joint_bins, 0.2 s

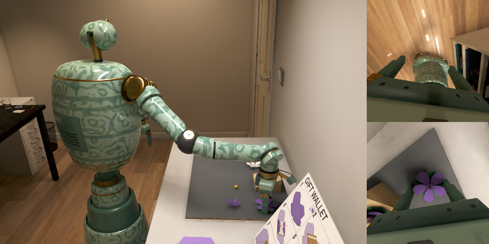R joints -27 57 55 51 91 -102 50, 109 -779 848, 1 -1 -100, -98 -18 -1, 75. L joints 13 -3 -19 96 46 -129 66, 393 120 754, 0 0 -100, 0 -100 0, 110. Torso joints 353. Base. Camera -833 -1096 1611, 74 54 -40, 57 -82 -5

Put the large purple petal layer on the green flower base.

128 128 128 128 128 128 128 202 128 128 128 128 128 128 128 255 128 128 128 128
